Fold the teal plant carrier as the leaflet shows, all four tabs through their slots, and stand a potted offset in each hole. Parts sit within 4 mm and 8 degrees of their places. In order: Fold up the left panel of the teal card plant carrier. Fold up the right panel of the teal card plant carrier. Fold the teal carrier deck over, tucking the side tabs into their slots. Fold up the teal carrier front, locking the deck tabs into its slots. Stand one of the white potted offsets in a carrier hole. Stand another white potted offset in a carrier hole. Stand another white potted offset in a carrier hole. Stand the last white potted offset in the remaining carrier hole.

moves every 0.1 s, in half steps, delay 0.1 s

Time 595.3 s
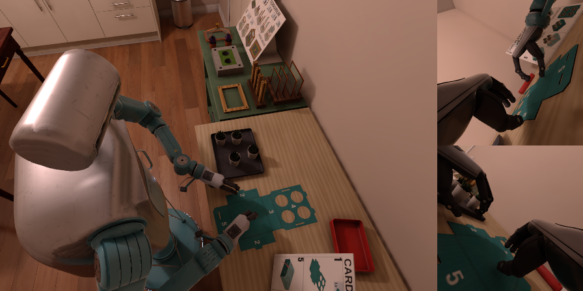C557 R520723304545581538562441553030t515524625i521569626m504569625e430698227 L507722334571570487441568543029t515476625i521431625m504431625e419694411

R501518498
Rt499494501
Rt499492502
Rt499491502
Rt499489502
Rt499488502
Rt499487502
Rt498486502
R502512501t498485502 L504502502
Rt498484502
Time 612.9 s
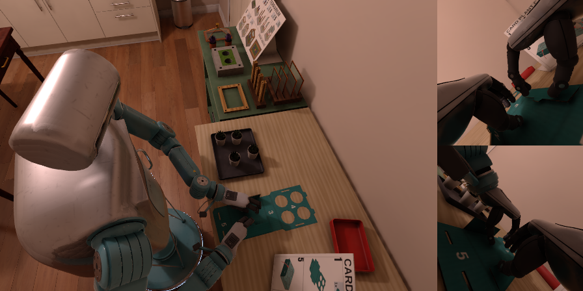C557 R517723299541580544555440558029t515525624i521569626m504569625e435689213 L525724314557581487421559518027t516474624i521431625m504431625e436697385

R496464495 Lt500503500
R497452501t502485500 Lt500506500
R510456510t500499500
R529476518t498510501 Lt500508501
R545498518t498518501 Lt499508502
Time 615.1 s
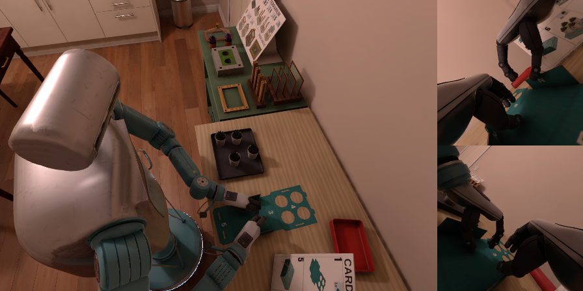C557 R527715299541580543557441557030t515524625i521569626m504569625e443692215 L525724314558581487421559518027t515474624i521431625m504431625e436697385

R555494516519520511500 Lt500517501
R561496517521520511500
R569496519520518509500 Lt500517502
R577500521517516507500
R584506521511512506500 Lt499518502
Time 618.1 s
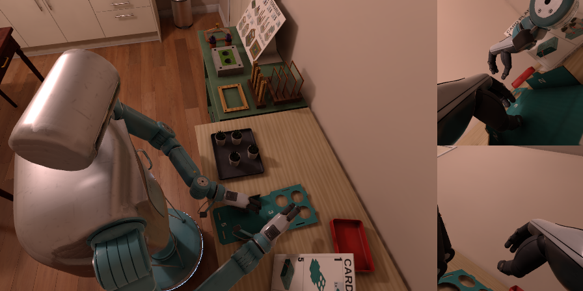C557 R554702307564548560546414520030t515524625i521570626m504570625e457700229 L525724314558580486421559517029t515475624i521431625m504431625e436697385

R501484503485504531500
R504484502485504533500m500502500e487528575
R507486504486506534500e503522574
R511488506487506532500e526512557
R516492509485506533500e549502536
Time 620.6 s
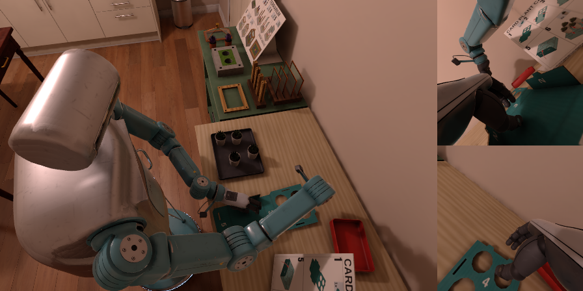C557 R579709322479597513596517522046t515516625i521577626m504577625e507677273 L525724314558581486421559517029t515475624i521431625m504431625e436697385

R512574507483496511500
R506582506477494513500
R496564503479494509500
R491538500488496505500
R489516499496500503500
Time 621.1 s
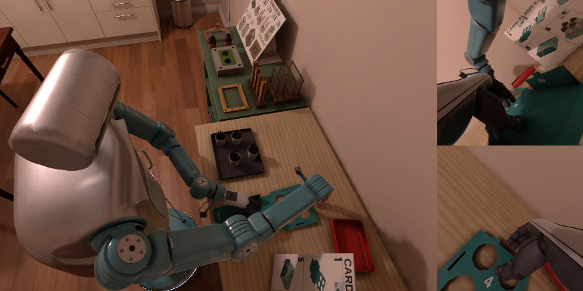C557 R580724323471596497593529523046t515516625i521577626m504577625e509671281 L525724314558581487421559517029t515475624i521431625m504431625e436697385

R488504498
R489500496
R489494496506502497500
R487484495513502493500
R477478492519504490500
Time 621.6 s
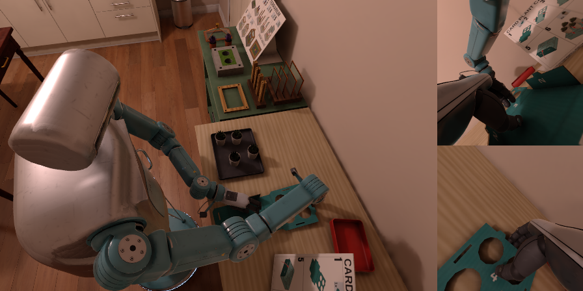C557 R577724322473596500594527522046t515516625i521577626m504577625e506678276 L525724314558581486421559517029t515475624i521431625m504431625e436697385

R472476489523504487500
R478486490518504492500
hold
hold
Ri500497500
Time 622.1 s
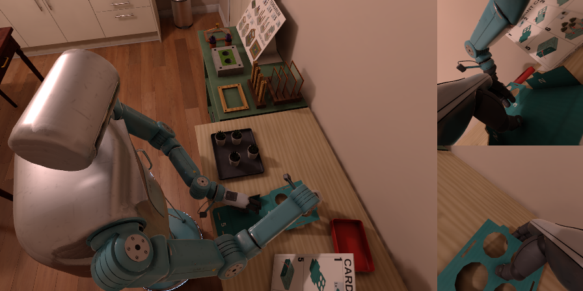C557 R573720321480597513596517522047t515516625i521579626m504577625e500686269 L525724314558581486421559517029t515475624i521431625m504431625e436697385

hold
R496492500t500506500i500499500m500495500 Lt499516501
R489478499499500497500
R484462496501500494500i499500500m500495500
R482454495502500492500t500505500i500499500m500495500
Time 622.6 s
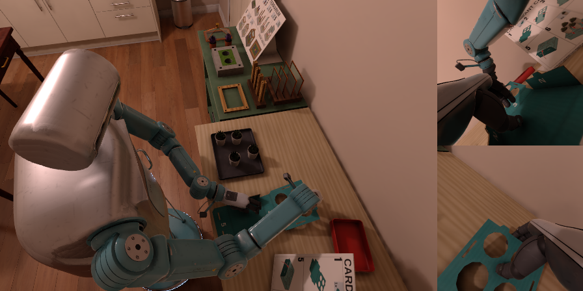C557 R572718321480597513596516522041t515520625i521579626m504574625e500686269 L525724314558581486421559517029t515475624i521431625m504431625e436697385

R481448494502500492500t500504500i500499500m500495500
R476446494502500492500t500504500m500495500
R472448494502500492500t500505500m500495500
R470452493502498492500t500505500m500498500
R468458492502498492500t500505500m500501500
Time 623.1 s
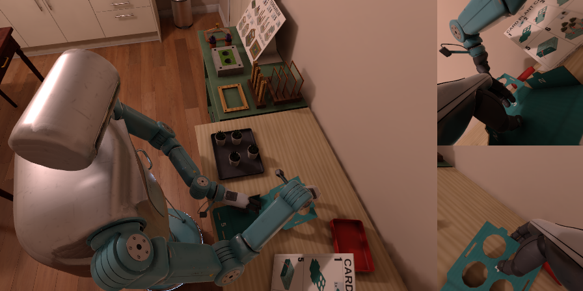C557 R565704319489598515597508523030t515527625i521579626m504566625e497689265 L525724314558581486421559518029t515475624i521431625m504431625e436697385

R465464493502500492500t500504500
R468468492501500494500t500504500 Lt499516502
R472474494500500496500t500505500
R480482496502500496500t500505500
R488490498501500498500t500505500
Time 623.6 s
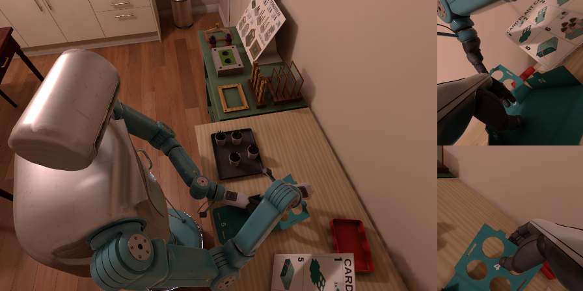C557 R558695317495598517597501523026t515533625i521579626m504568626e495691262 L525724314558581486421559517029t515475624i521431625m504431625e436697385

R496494500t500505500
R502498501t500505500 Lt500516501
R522500505500500500500t500505500 L517516507
R552500513t500501499i500498500m500498500 L549514515
R577500517t500505497i500495499m500497499 L576518523
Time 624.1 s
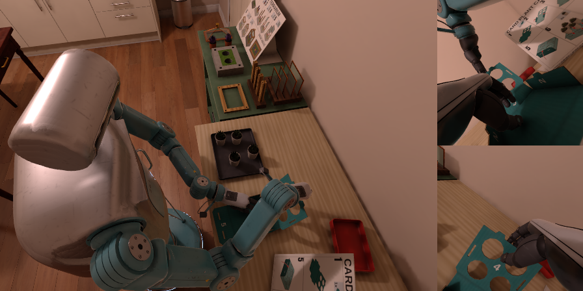C557 R559694318496598517597500523018t516541625i521579626m504568626e497689263 L527723314557581486421559518031t516477625i521431625m504431625e438695384

R585502519t501510495i500491499m500495498 L589518525t497512500e547470485
R567502516t501513494i500490498m500494497 L572520523t495511500e542470489
R535502507m500496499 L541518518t493510500e522484494
Rt500506498m500497499 Le503498495
Rt500503499m500496499 Lt492509501
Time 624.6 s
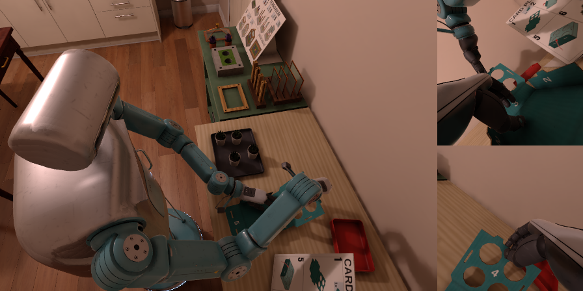C557 R573694321495598517597501523000t516552619i521568624m504564624e503683268 L542724317557581486421558518032t519478624i521431625m504431625e447690382

Rt500503499i500498500 Lt492509501
Rm500495498 Lt492508501
Rt500504499 Lt492508501
R504502500m501495499 Lt492508501
Ri500498500 Lt492508501
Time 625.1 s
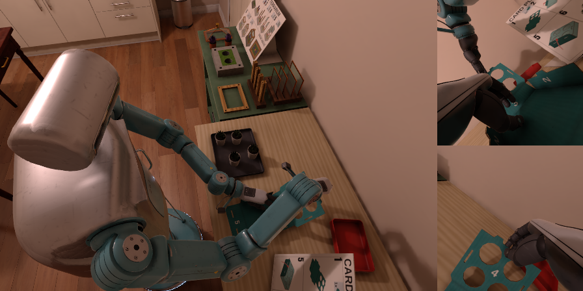C557 R573694321496598517597500523000t516553620i521567624m504564624e503683268 L542724317557581486421559518030t516476624i521431625m504431625e446690382

R504504502t500504498i500497499m500494498 Lt492508501
Rt500505498m500493497
R502502501
Rm500493498
R502502501499500502500t500504499i500498500m500495499 Lt493510500
R504504500497500514500t500501500i500499500m500498500 L501514507
R507504499495500527500t500499500i500501500m500501500 L498512508503498499500e502498505
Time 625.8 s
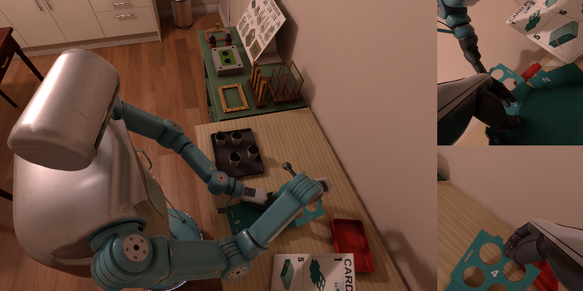C557 R574694321492598516597504523000t516553621i521567624m504564625e504681269 L542724317557581486421559518028t515475624i521431625m504431625e446690382

R509504500491500534500t500498500m500501499 L494510506e504496509
R509504500491500534500 L491508504e503496511
R507504499491500534500 L487508500t496512501e498500508
R505502498492500532500e531440519 L485508499t498512501
R503500499496500520500 L484510496t500512501
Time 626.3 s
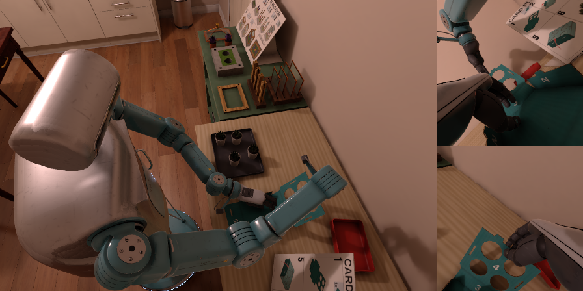C557 R574695321463592509591534522001t516551621i521568624m504566625e513667275 L539724317558581487421559517028t510474624i521431625m504431625e447689384

R499498497i500499500e510484494 L486510497t502513501
R496500500i500497500 L489512499t503513501
R494502499t499492504i500502502m501501501 L494512499t504513502
R492504498i500500502 L496512500t505513502
R489504496t500496501i500501500m500499500 Lt506513502
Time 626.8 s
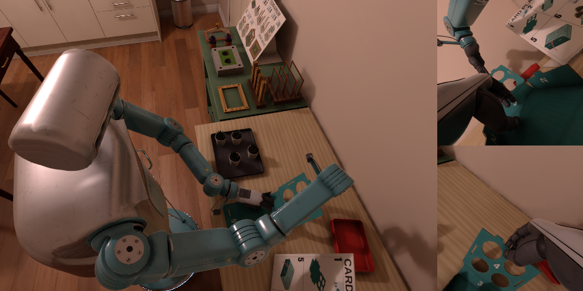C557 R573695321460591509590537522006t516547623i521568625m504566625e513666274 L538724316558580487421559518028t511474623i521431625m504431625e446690384

R490500497t501507496i500495498m500496498 Lt506514502
R490498497t502513494i499492498m500494498 Lt507514502
R495496497 Lt507514502
R496496498t500507497 Lt508514502
R498496499i500495499m500496499
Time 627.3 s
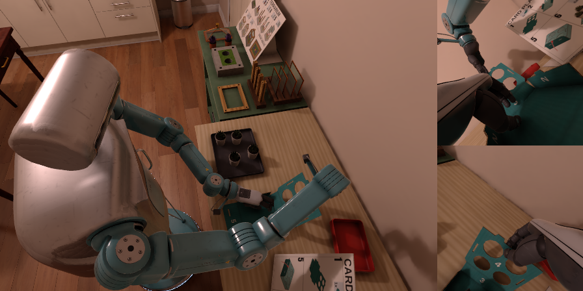C557 R571694320460591509590537521000t516551621i520564624m504563624e512669273 L538724317558581488421559518028t513474624i521431625m504431625e446690384

R498496499t500507497i500495498 Lt508514502
Lt508515502
Rt501508497m500496499
Lt508515502
hold
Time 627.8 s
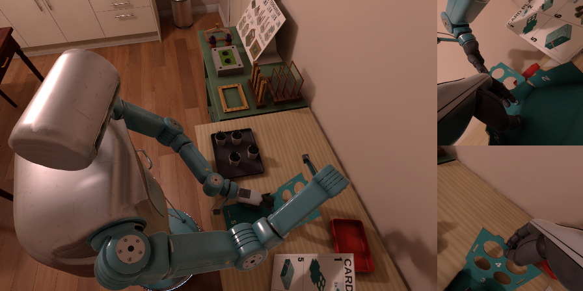C557 R570694320460591509590537521000t516551621i520564624m504563625e512669273 L538724317558581488421559518028t516475624i521431625m504431625e446690384

Ri500495499 Lt506515502
R498500499500500496500
R490498497502502488500m500495498
R485498494505502482500
R484500491505502482500i500494498 Lt505515501
R478500490505502478500
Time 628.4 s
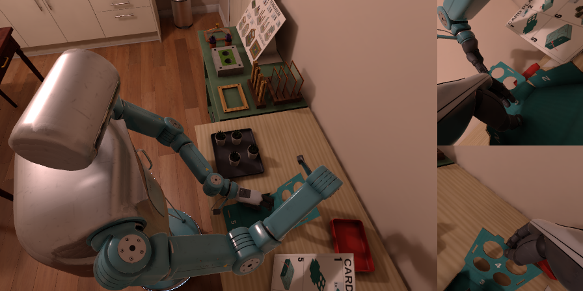C557 R569693319469595511594528521000t516551621i521564624m504563625e509675269 L538724317558581487421559518028t516475624i521431625m504431625e446690384

R467496489506502469500
R455494487508502464500 Lt504515502
R449494486508500464500
R446498486507500463500 Lt503515502
R443504487507500463500
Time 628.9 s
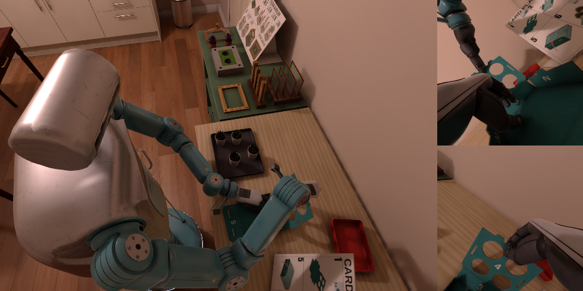C557 R561691317496598518598500521000t516551621i521564624m504563625e500687260 L537724316558581487421559518028t517475624i521431625m504431625e446690384

R440510485507500463500
R440516485508500464500 Lt502515501
R441520486508500464500
R443522487507500463500 Lt502516501
R444526486507500465500 L492508498t502516501
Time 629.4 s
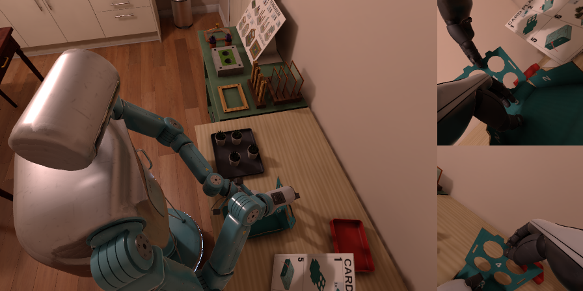C557 R546692314533591525590462519000t516551621i521563624m504563625e475700243 L537724316558581487421559518028t516475624i521431625m504431625e446690384

R446530486506500472500e407514449 L480500496t501516501
R448534487503500477500 L461488492
R451536489503500481500 L442476489500504500500t500512501
R463530493502500488500 L428478490500508500500t498495500i500505500m500504500
R481518497501500494500 L421490498500512500500t498485499e469508545
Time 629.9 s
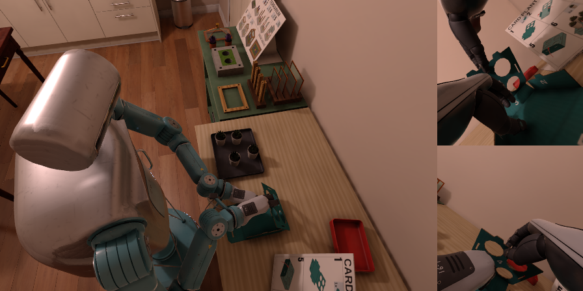C557 R534698311552580529580442517000t516551622i521563624m504563625e456702234 L530721315557581487421559518042t517488625i521431625m504431625e443692387

L422502505500516500500t498483499i500505500m500504500
L424506506500516500500t499496499m500501500
L422506505499516502500t500494499i500506499m500503500
L422504505500516500500t500496500i500501500e463500543
L440504506500512500500t500496500
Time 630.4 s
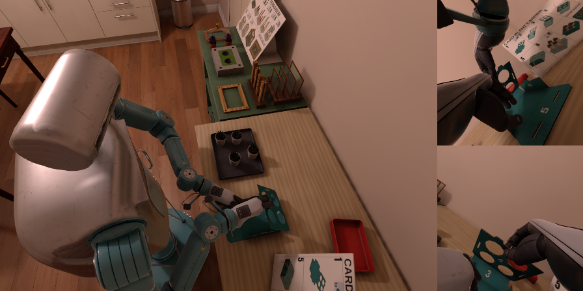C557 R532700311554578530578440517000t516550622i521563624m504563625e451702233 L507720315555581478425559529019t515472624i521439625m504436625e431694401

L470504502t501500500i500499500
Lt500494499i500504499m500502500
L502502501502502501500t500499500i500499500m500500501
L502500501t500497500i500501500m500501500
L502500501500500500500t500502501i500498501m500499500
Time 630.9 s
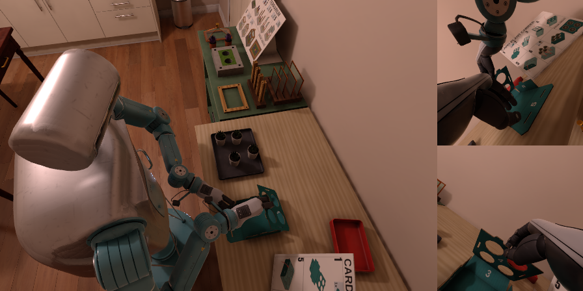C557 R532700311554579530578440517000t516550622i521563624m504563625e451702233 L502721316554581476426559533013t515467624i521439625m504438625e430693403

R500500500
hold
Rt500509496i500496499 L500500500i500499500
hold
L498500499
R498500499
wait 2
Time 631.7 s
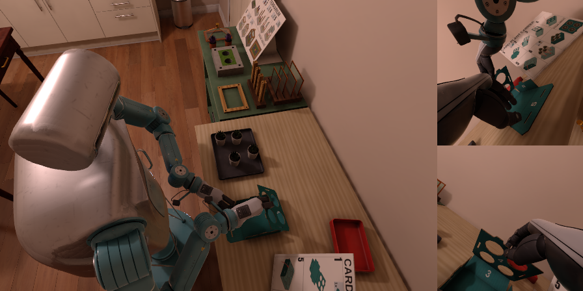C557 R532700311554579530578440517000t516550622i521563624m504563625e451702233 L501721315554581476426559533016t515469625i521437626m504438625e429694403

R500500500
hold
L498504499
L496512500500502500500
R498502499501500498500 L494522499500504500500
R485512494507498495500 L496526500
R471522486516494491500 L498524499
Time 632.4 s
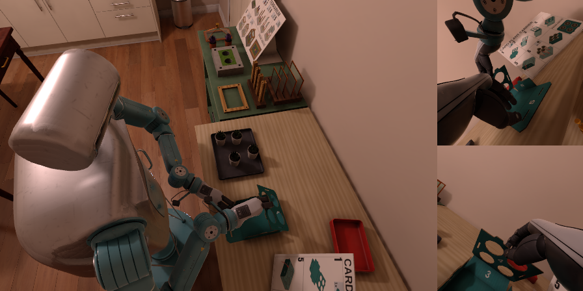C557 R531700310555578530577439516000t516550622i521563624m504563625e448702232 L501724315553581475426559534016t515469625i521437626m504438625e428695403

R459532482521488486500 L498514499
R456538485522484485500
R457544488525482484500 Lt500505501
R458548489522480485500 Lt500507501
R463550489518480487500t501511495i500497499
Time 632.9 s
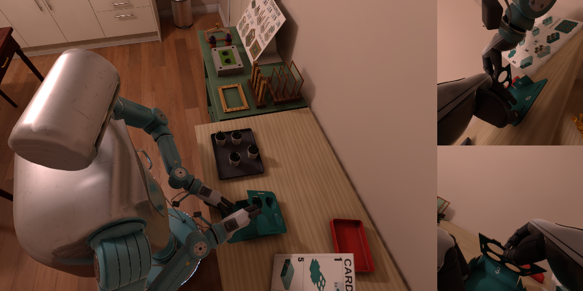C557 R522707308559564548568428513000t516549622i521563624m504563624e428698228 L500726315553581475427559534011t515464623i521437626m504438625e427695402

R471546491517482489500 Lt499509502
R482530495
R492512498 Lt499510503
Rt502513494i500499500m501491497 Lt499511503
hold
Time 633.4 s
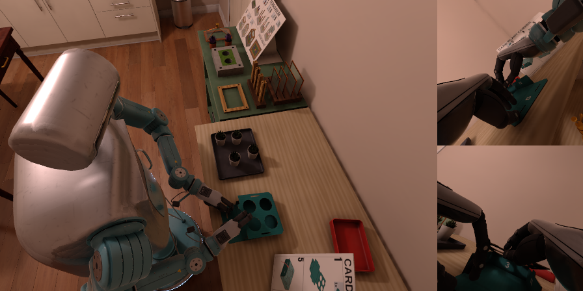C557 R516715306558553562560421512001t515548623i521561624m504566625e410697245 L500726315554581475427559534012t515465623i521437626m504438625e427695402

Lt500512502
R500502500502498501500
Re511500476 Lt500513502
Re517500461 Lt500514502
Re519498460
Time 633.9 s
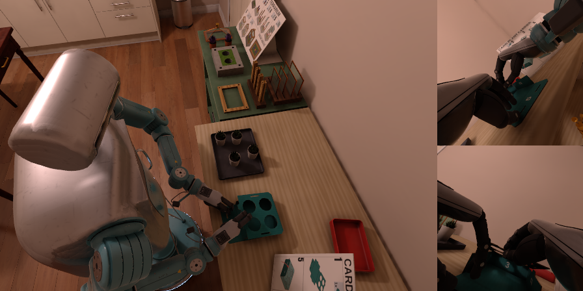C557 R516715306558553562560421512001t515548623i521562624m505566625e412697242 L500725315554581475427559534013t515466624i521437626m504438625e427695402

Re516498466 Lt499514503
Rt502514494e516498470 Lt499515503
Re514498474
Re515498476
Re514498478 Lt500516502
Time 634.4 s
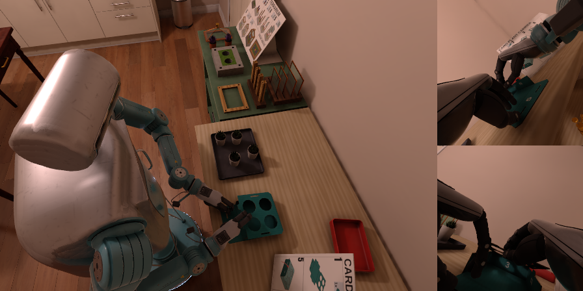C557 R516715306558553562560421512001t516548623i521562624m505566625e415696237 L501725315554580475427559534014t515467624i521437626m504438625e427695402

Re513498480
Re513496480
Re515496481 Lt499517502
Re512498482
R498504499499502502500
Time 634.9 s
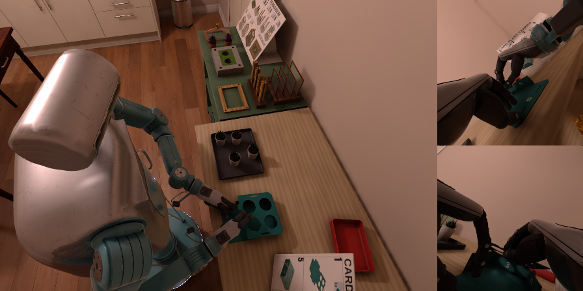C557 R516715306558553562560421512001t516548623i521562624m505566625e418696231 L501725315554580475427559534015t515467624i521437626m504438625e427695402

R494504499500504500500t503514493i499500500 Lt499517503
R492508498e494496499
R492514498501500498500 Lt499518503
R496520498502500496500 Lt499518502
R496528498503500495500
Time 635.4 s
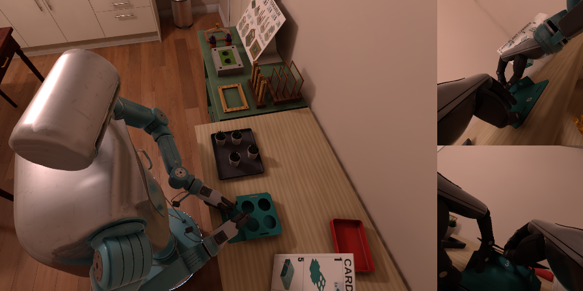C557 R514717306560551561558419511002t516548623i520562624m505567625e418695231 L501725315554580475427560534015t515468625i521437626m504438625e427695402

R498530499501500494500t503515493i501500500m499491498
R498530499501498494500 Lt499519502
R500522500
Rt502513495i500496499
hold
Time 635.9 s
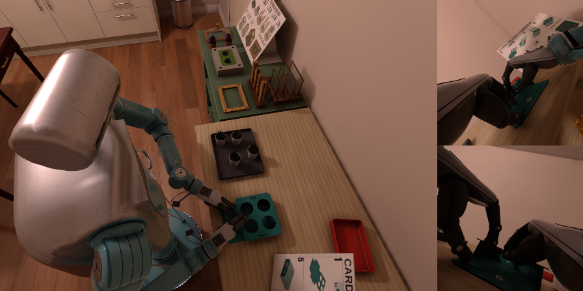C557 R514722306563546562552415509003t515547623i521562624m505568625e420696231 L501725315554580475427560534015t515468624i521437626m504438625e427695402

R500508500500500504500 Lt499519502
hold
hold
R501506498t502510495m500491498 Lt499520502
R498504499t501499499i500501500m500494499
R498502499t501486501i500504501m500498500
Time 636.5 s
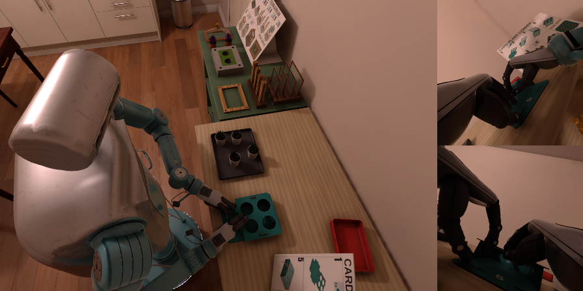C557 R513722306564546562552415509003t515547623i521561624m505568626e420696231 L501725315554580475427560534015t515468624i521437626m504438625e427695402

R498500499t501481501i500506501m499499499
R498498499t500481501i500505501
R496496500t500489501
R490494497t500496500
R482494490t500499500
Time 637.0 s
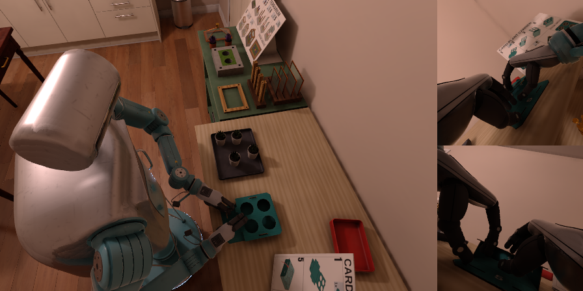C557 R512722306563547562554416510026t515526624i521568625m504568625e419696230 L501725315554580475427560534016t515468624i521437626m504438625e427695402

R468494480
R459486471498500499500t500498500i500502500m500502500 Lt499519501
R473454474489500503500
R499424481479498509500i500501500
R535430490471498512500
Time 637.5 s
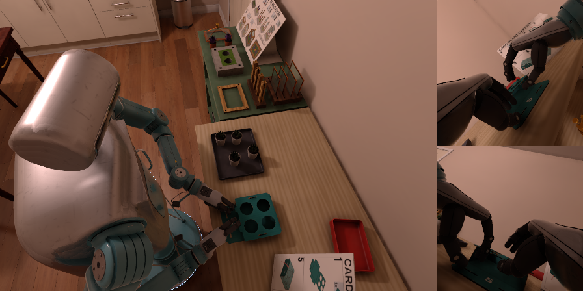C557 R506715300562552560555418514029t515525624i521569625m504569625e412689226 L501725315554580475427560534017t515470624i521437626m504438625e427695402

R567456493468498512500 Lt499517502
R591480497467498514500 Lt499516503
R600496500467498514500
R606506503466498513500 Lt499515503
R601510503467498514500
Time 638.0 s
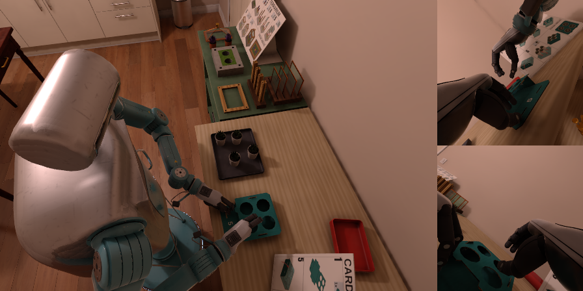C557 R528708298552575540564434540030t515525624i521569625m504569625e430698227 L500725315554580475427559534017t515470624i521437626m504438625e427695402

R568520501479500509500 Lt499515502
R528530499
R504534500 Lt499514502
R500528500
R498518499
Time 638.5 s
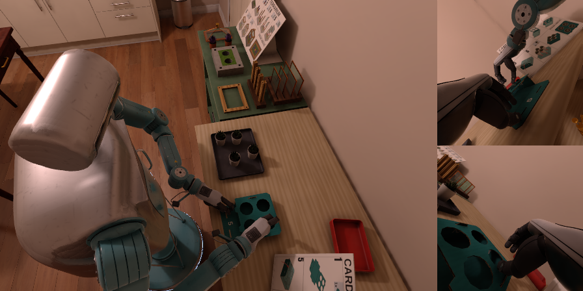C557 R537714298549580533567441545028t515526624i521569625m504569625e440700228 L500725315554580475427559534016t515469624i521437626m504438625e427695402

R496512500 L499512502t500514502
Rt500496501 L488502498501502503500
Rt500494501 L478492490499502502500t500517501i500497500m500497500
Rt500493501 L481490472487498502500t500521500i500493500m500493500
Rt500492502 L494490453474492506500e487522461
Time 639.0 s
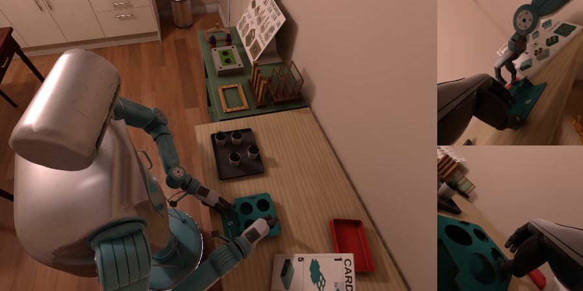C557 R536715298549581533567441545026t515529623i521569625m504569625e440700228 L497723312553580472426560532031t514481625i521435626m504435625e426696401

Rt500491502 L501490444467490507500t501508499e487526449
L504490447468490505500t501502500e483526447
Rt501490502 L502494467478494502500t501492500e487516466
Rt501489502 Lt500488500
Lt500489500
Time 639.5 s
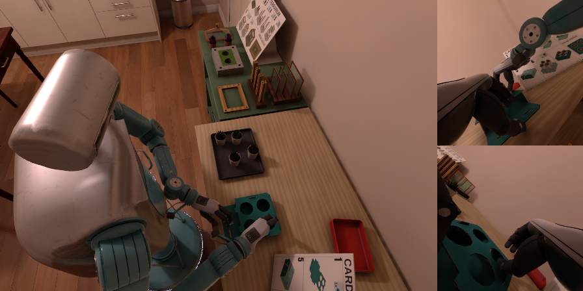C557 R536714298549580533566440545027t515528624i521569625m504569625e440700228 L497721302552575459423562514037t515482625i521431626m504431625e423701392

Rt501488502
hold
Rt501487501 L502508501
Rt501487501 L503522504
Rt501486501 L509526505
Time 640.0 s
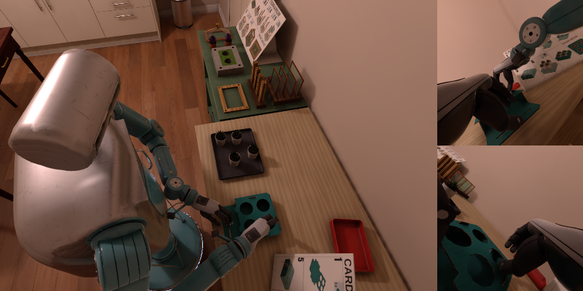C557 R536714298549580533566440545027t515527624i521569625m504569625e440700228 L498722302552575459423562514030t515476625i521431626m504431625e423701392

L513514505
Rt501486502 L519504503
Rt501485502 L520500504t499502500
L516494504
Rt501485502 L514484503
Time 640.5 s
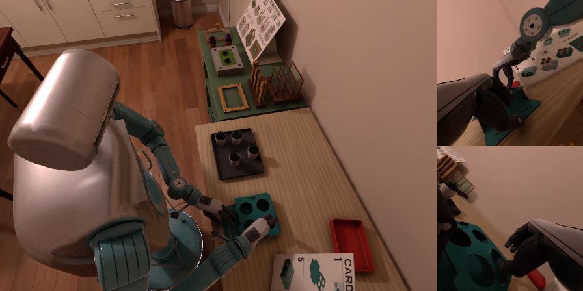C557 R536714298550580533566440545028t515526624i521569625m504569625e440700228 L500724303552575459422561515031t517477625i521431626m504431625e423701392

L514474503t497498499
Rt501484501 L515462501t496495499
Rt501484501 L520460504t496493499e531484510
Rt501483501 L528458504t496491498
L536464506t497491498
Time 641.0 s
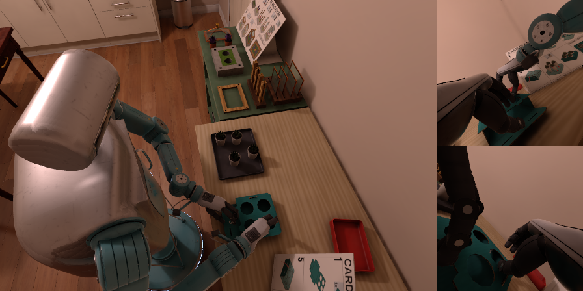C557 R537714298550580534566440545029t515525624i521569625m504569625e440700228 L505715304552575459422561514030t514476624i521431626m504431625e430698394

L536468506t501498500
L535476507t502501501
Rt501483501 L531484506t502502501
L526490503
L521494503
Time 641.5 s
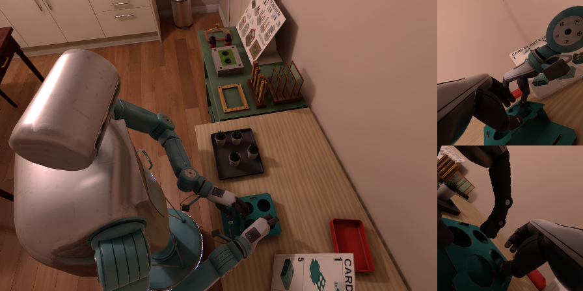C557 R537714298550580534566440545029t515525624i521569625m504569625e440700228 L513710305552575459423562514029t515475624i521431626m504431625e436694394

L515498501
L511500501
L506500501
L504500502
Rt501483502
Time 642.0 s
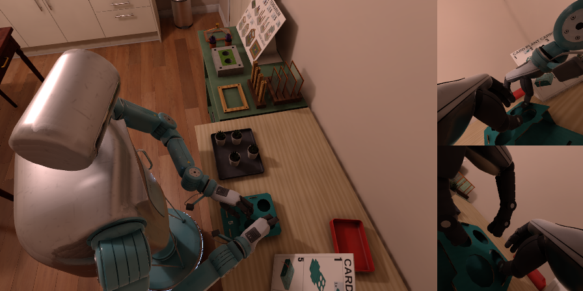C557 R537714298550580534566440545030t515525624i521569625m504569625e440700228 L516709306552575459423562514029t515475624i521431626m504431625e437693394

hold
hold
Rt501482501 L470504497500502500500e488504509
L439508492500504500500
L426524489500504500500
L432544490
